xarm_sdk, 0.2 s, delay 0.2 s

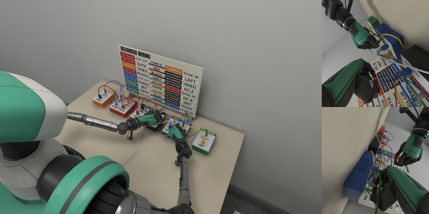R 613 -173 77, 96 1 -27, 2 99 10, 0, tips 18 35 106, 19 55 108, 7 45 63, -10 43 56, -22 42 51. L 596 -23 148, 99 15 -5, -15 99 0, 0, tips 18 -37 106, 19 -57 108, 6 -44 74, -10 -40 66, -22 -39 59. Base. Camera -26 -421 917, 61 36 -70, 50 -87 -1
right.set_servo_cartesian([613.1, -172.8, 76.6, 158.9, 73.1, 158.4])
right.set_gripper_position(0)
right.move_thumb(17.9, 34.8, 106.2)
right.move_index(18.6, 54.8, 108.2)
right.move_middle(6.6, 44.8, 62.8)
right.move_ring(-10.1, 42.6, 55.6)
right.move_little(-21.9, 42.2, 50.9)
left.set_servo_cartesian([595.8, -22.9, 147.6, 177.0, 87.0, -174.2])
left.set_gripper_position(0)
left.move_thumb(17.6, -37.4, 106.2)
left.move_index(18.8, -56.9, 107.8)
left.move_middle(6.5, -43.6, 74.4)
left.move_ring(-10.0, -40.1, 66.2)
left.move_little(-21.6, -39.5, 59.4)
base.move(0.0, 0.0, 0.0)

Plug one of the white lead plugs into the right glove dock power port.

right.set_servo_cartesian([612.9, -172.2, 69.2, 156.4, 72.0, 155.5])
right.move_thumb(18.9, 48.5, 99.2)
right.move_index(21.7, 42.6, 100.0)
right.move_middle(6.6, 44.1, 63.3)
right.move_ring(-10.2, 42.6, 55.6)
right.move_little(-21.5, 42.1, 50.9)
left.set_servo_cartesian([596.1, -22.6, 147.6, 175.1, 87.0, -176.0])
left.move_thumb(17.8, -37.1, 106.8)
left.move_index(18.7, -57.2, 108.3)
left.move_middle(6.5, -43.6, 74.5)
left.move_ring(-10.0, -40.5, 65.6)
left.move_little(-21.4, -39.5, 59.4)
